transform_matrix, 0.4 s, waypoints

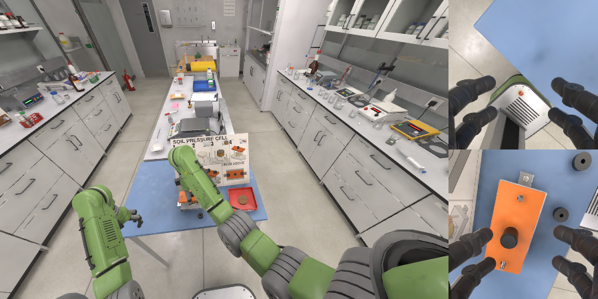R 513 98 122, 1 0 -100, -96 -29 -1, 62, tips 18 -39 146, 18 39 146, -18 40 146, -18 -39 146. L 399 369 74, 0 0 -100, 70 -71 0, 57, tips 18 36 146, 18 -37 146, -18 -36 146, -18 36 146. Base. Camera 117 -8 762, 73 -9 -68, -12 -99 0
right matrix: 0.288 -0.958 0.013 0.513 -0.958 -0.288 0.004 0.098 0.000 -0.013 -1.000 0.122; gripper: 0.062; thumb: 0.018 -0.039 0.146; index: 0.018 0.039 0.146; middle: -0.018 0.040 0.146; ring: -0.018 -0.039 0.146
left matrix: 0.711 0.703 -0.004 0.399 0.703 -0.711 -0.004 0.369 -0.006 0.000 -1.000 0.074; gripper: 0.057; thumb: 0.018 0.036 0.146; index: 0.018 -0.037 0.146; middle: -0.018 -0.036 0.146; ring: -0.018 0.036 0.146
base: 0.000 0.000 0.000

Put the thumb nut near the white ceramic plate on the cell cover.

right matrix: 0.921 -0.388 0.006 0.456 -0.388 -0.921 -0.003 0.078 0.007 0.000 -1.000 0.117; gripper: 0.040; thumb: 0.019 -0.030 0.146; index: 0.018 0.027 0.145; middle: -0.018 0.027 0.145; ring: -0.018 -0.027 0.145
left matrix: 0.711 0.703 -0.003 0.399 0.703 -0.711 -0.002 0.368 -0.003 0.000 -1.000 0.074; middle: -0.018 -0.037 0.146; ring: -0.018 0.037 0.146
